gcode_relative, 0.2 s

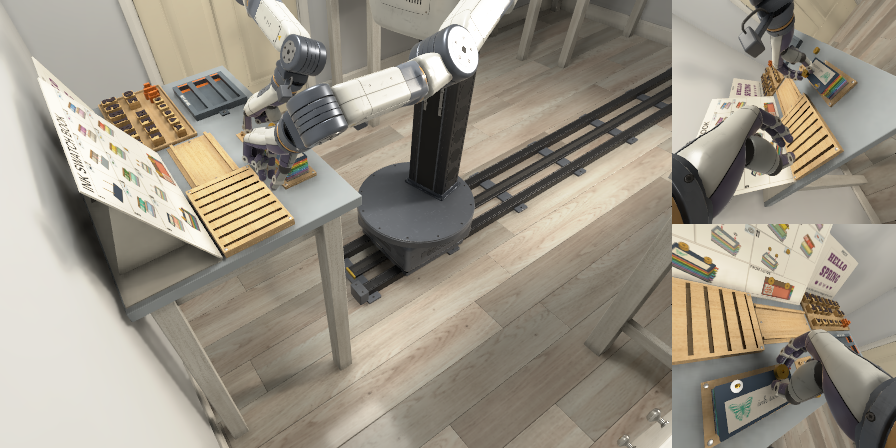R 603 -14 869, 0 0 -100, 58 -82 0, 27, tips 14 26 124, 24 68 125, 6 68 126, -10 40 61, -22 40 55. L 732 169 938, 27 -17 -95, 23 97 -11, 13, tips 15 -33 125, 24 -60 125, 7 -61 126, -10 -40 66, -21 -39 60. Base. Camera 1077 716 1467, -46 -51 -72, -69 72 -6

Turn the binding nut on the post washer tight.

T1 G91 G1 X-0.7 Y-1.0 Z0.1 A-0.3 B0.4 C22.0 S27.5
T1 M100 (ring) 0.5 0.3 1.4
T1 M100 (little) 1.3 -2.6 1.7
T2 G91 G1 X0.0 Y0.0 Z0.0 A0.0 B0.0 C0.0 S13.6
